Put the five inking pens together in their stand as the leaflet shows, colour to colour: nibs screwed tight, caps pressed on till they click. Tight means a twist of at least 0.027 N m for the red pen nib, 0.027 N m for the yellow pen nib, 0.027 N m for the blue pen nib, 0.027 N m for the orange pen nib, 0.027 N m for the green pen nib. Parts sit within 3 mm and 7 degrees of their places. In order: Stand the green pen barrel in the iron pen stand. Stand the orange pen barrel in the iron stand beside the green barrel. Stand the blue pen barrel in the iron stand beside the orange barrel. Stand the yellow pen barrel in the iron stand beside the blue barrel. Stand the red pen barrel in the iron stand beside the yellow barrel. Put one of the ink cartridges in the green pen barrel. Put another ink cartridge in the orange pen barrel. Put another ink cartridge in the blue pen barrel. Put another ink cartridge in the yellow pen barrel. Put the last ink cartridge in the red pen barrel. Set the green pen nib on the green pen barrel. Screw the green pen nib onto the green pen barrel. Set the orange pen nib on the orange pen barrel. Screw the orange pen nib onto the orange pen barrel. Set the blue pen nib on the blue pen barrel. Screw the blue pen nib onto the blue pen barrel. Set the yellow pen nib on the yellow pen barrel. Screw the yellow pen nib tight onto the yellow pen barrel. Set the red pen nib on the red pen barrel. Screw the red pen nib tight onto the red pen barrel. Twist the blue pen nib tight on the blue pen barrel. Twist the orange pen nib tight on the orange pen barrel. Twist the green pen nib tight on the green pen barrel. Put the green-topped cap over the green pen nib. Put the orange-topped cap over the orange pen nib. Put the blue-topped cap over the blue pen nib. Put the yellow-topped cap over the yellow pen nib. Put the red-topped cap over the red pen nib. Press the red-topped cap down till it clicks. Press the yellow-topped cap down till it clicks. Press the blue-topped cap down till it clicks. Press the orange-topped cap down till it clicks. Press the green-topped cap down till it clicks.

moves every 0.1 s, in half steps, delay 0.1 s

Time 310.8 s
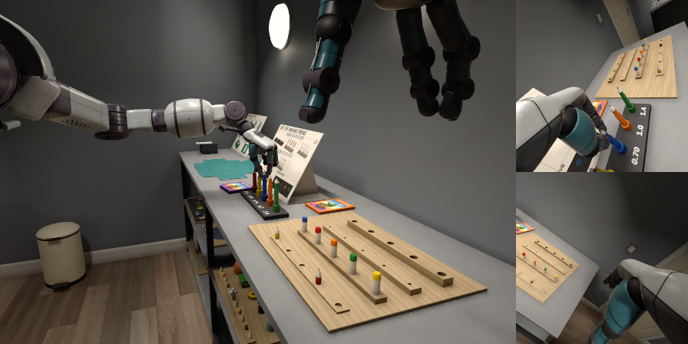C514 R528503326500600500593500537119t521486652i530630654m506630655e439451221 L505574544508600498411508546000t521457653i525430656m509444587e369524540

Lt499488497i504512496
Lt499487497
Lt498487497i503512496
Lt498486497i502513496
hold
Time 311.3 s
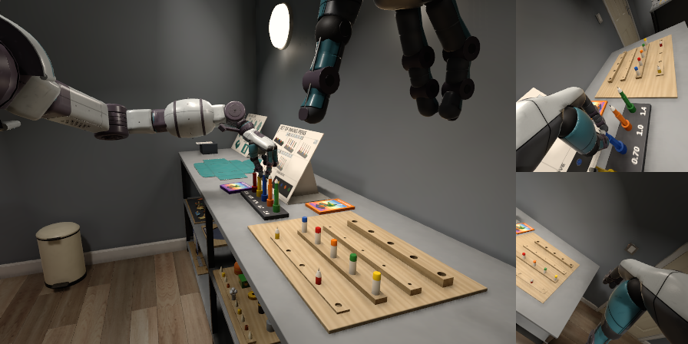C514 R528503327500600500593500537119t521486652i530630654m506630655e439451221 L505574544508600498411508545000t520456653i530431656m509444587e369524540

Lt493497499i502503499
Lt492499499i504500500
Lt493502499i504497500
Lt497503500i501496500
Lt504505500i496494500
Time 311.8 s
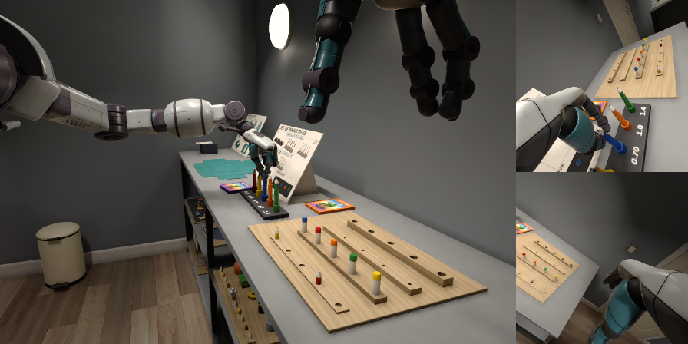C514 R529503326500600500593500537119t521486652i530630654m506630655e439451221 L505574544508600498411508546000t511455653i536433655m509444587e369524540

Lt509506500i491494500
Lt511505500i490495500
Lt508500500i494500500
Lt504494499i498507499
Lt502488498i501512498
